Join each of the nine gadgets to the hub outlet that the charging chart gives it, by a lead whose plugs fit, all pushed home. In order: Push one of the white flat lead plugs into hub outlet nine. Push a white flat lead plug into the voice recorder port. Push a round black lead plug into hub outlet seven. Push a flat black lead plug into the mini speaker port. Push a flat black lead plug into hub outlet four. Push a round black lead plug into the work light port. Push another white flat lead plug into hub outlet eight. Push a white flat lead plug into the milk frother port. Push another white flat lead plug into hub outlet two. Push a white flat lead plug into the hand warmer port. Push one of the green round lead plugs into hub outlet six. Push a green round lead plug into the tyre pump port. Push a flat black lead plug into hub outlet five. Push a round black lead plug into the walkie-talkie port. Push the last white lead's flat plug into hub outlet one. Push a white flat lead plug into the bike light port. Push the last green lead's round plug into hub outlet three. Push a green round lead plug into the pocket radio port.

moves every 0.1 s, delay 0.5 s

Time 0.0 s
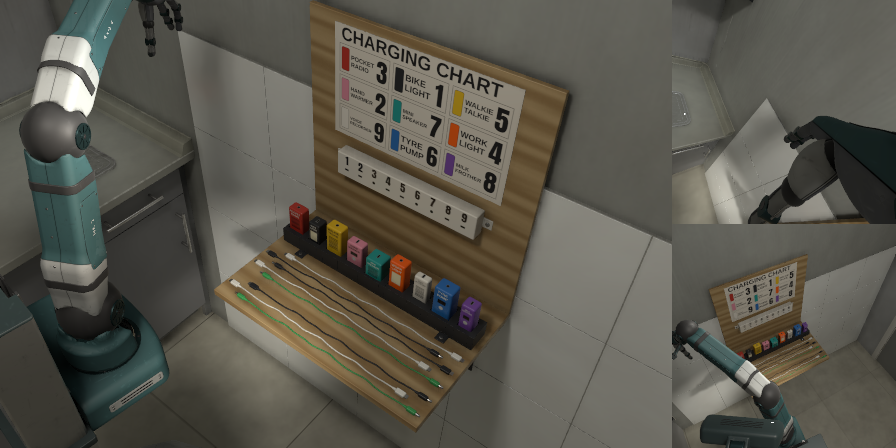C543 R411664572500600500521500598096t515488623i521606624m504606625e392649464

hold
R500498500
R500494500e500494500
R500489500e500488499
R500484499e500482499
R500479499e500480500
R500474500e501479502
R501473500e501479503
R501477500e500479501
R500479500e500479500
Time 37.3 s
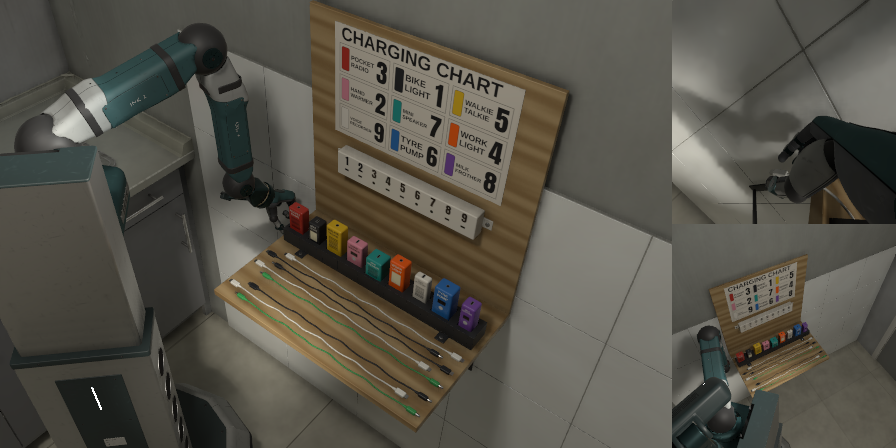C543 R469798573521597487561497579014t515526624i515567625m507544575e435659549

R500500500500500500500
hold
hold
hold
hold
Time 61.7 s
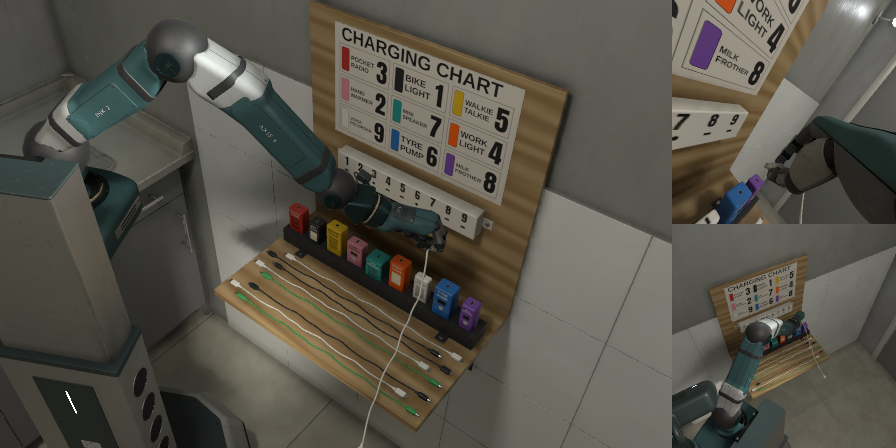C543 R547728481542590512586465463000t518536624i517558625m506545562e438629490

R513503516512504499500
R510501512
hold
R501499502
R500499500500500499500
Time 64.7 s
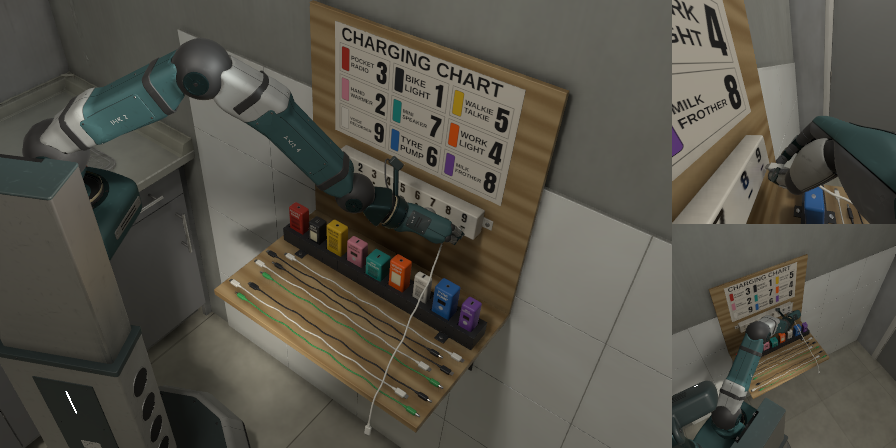C543 R559732496557567548568495427000t517536624i516558625m506545562e445639495

hold
hold
hold
hold
hold
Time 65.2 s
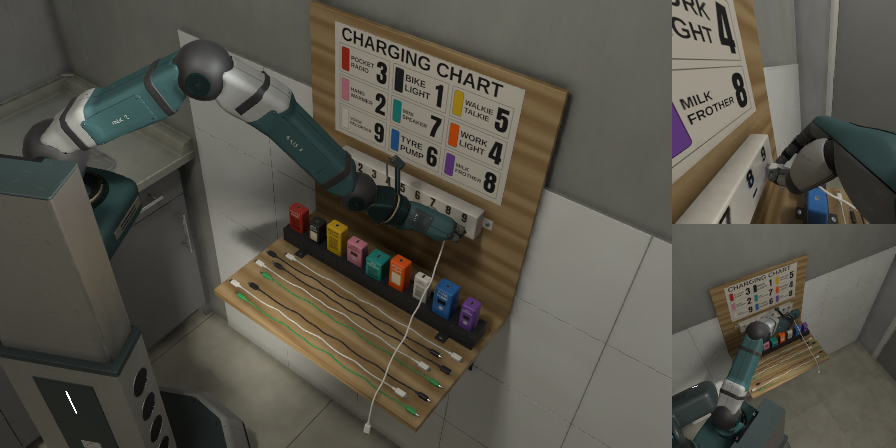C543 R560732497556567548569494428000t516537624i516558625m506545562e446640495

hold
R501500501
hold
hold
hold
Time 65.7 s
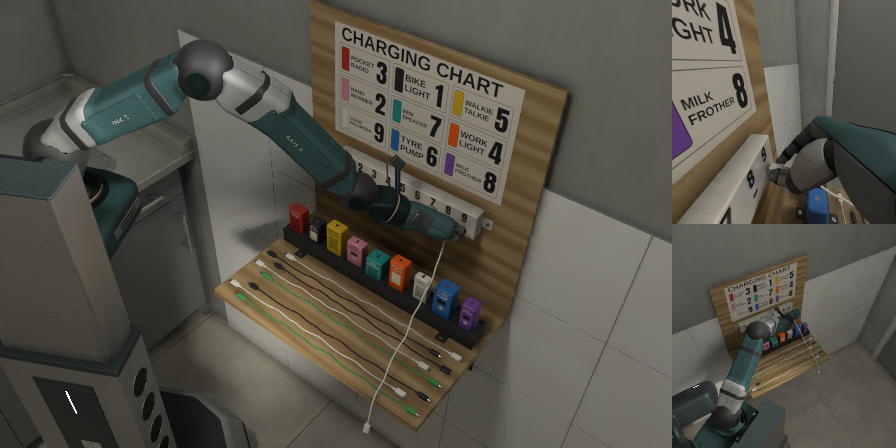C543 R560732497556567548569494428000t515537624i516558625m506545562e446640495

hold
R499500500
R498500498
hold
hold
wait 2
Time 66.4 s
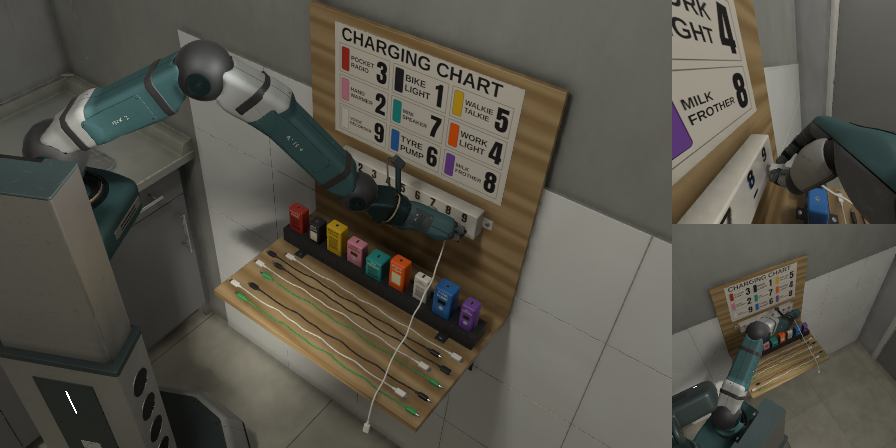C543 R560732498556567548569494428000t515537624i516558625m506545562e446640495

R500501500501500498500
R500502499501501497500
R501501500
R502500502500500499500
hold
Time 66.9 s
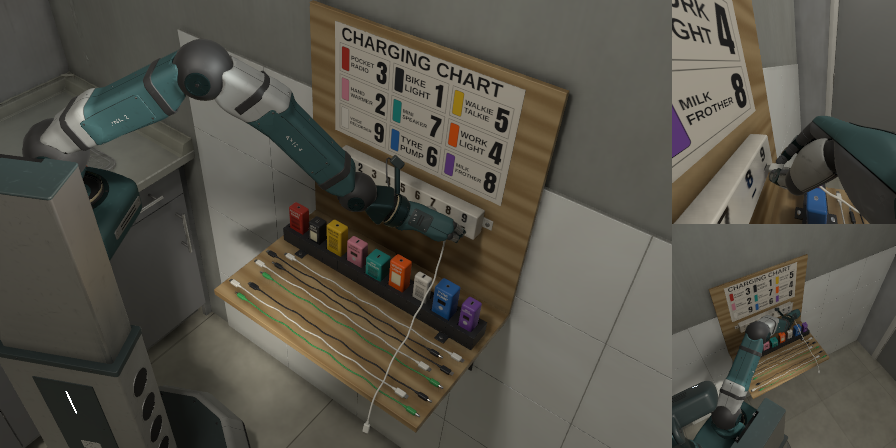C543 R560732497556567548569494427000t515536624i516558625m506545562e445640495

R501500502
R501500502
hold
R501500502500500500500
hold
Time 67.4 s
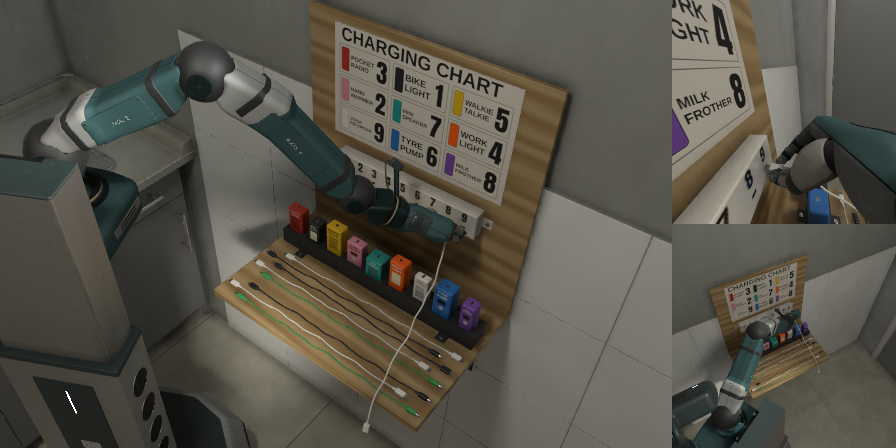C543 R560733497559565548568493427000t515536624i516558625m506545562e446641495

hold
Rt503519493i503481492
R501501502t504520492i504479491
R502501503t504521492
R502500504
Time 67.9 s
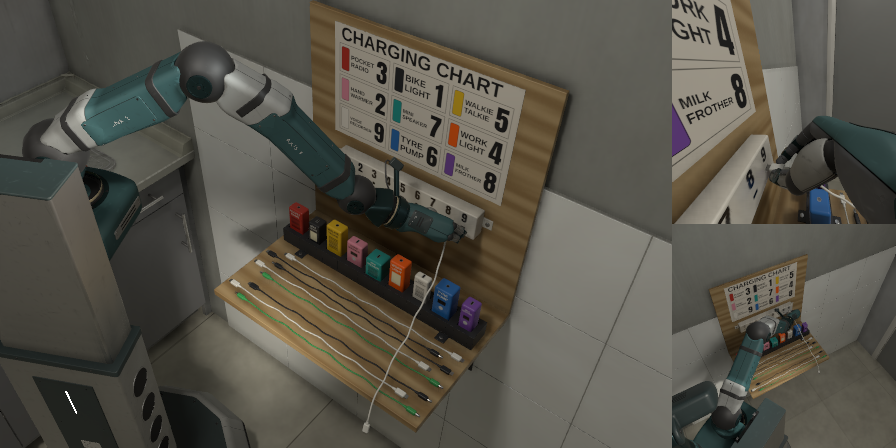C543 R560733497559565548568493427000t515536624i516558625m506545562e446641495

R502500504
R502501504500500500500
R502501504
hold
hold
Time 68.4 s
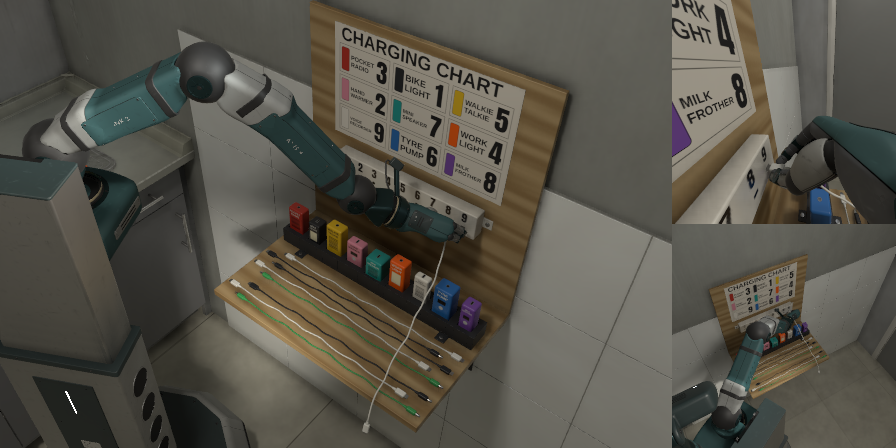C543 R561733498559565548568493427000t515537624i516558625m506545562e446641495

hold
hold
R503501505t505525489i505474488
R504502505500499500500t505526489i505473487
R504502506
